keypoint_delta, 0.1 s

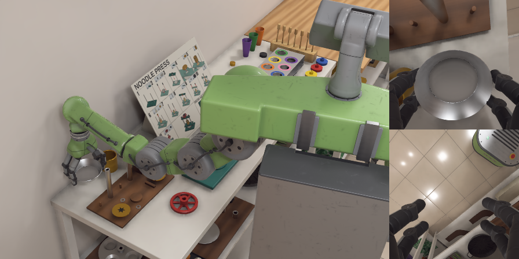R 626 1091 1225, 0 100 0, -96 0 -28, 79, tips 18 -48 146, 18 48 147, -18 48 147, -18 -48 147. L -346 1146 1232, -1 100 0, -72 0 -69, 90, tips 18 57 147, 18 -49 147, -18 -47 147, -18 50 146. Base. Camera 1216, 1 62 79, 100 -1 0

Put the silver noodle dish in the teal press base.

R500500500505500501496500499i500500500m500500500r500500500 L529456508504501504497500498t500499500i500503500m500501500r500496500 B500500500
